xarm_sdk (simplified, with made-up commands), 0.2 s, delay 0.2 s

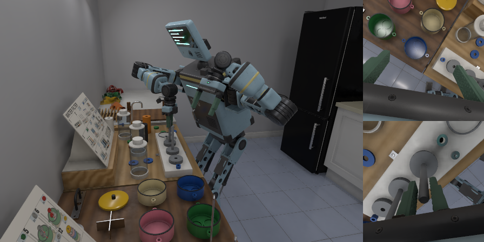R 327 -6 169, 0 0 -100, -82 -57 0, 22. L 395 393 381, 44 -1 -90, 0 -100 1, 110. Base. Camera 959 1128 654, -50 -80 -33, -85 53 1
right.set_servo_cartesian([326.9, -5.8, 169.2, 180.0, -0.3, -55.2])
right.set_gripper_position(170)
left.set_servo_cartesian([395.1, 392.7, 380.8, 179.6, -26.0, 0.1])
left.set_gripper_position(850)
base.move(0.0, 0.0, 0.0)

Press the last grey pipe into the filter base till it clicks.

right.set_servo_cartesian([327.2, -6.6, 174.2, 180.1, -0.2, -55.2])
right.set_gripper_position(276)
left.set_servo_cartesian([395.2, 392.6, 380.6, 179.6, -26.0, 0.1])
